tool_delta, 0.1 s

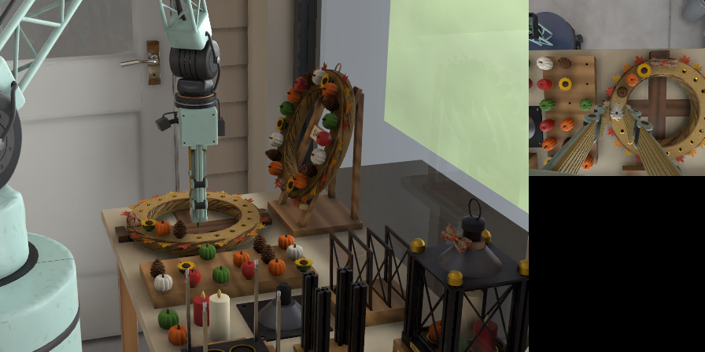R -143 746 1820, 0 100 -1, -16 1 99, 34. Base. Camera 858, 0 35 94, 100 -1 0

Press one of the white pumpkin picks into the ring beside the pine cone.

R499501519500500500466 B500500500
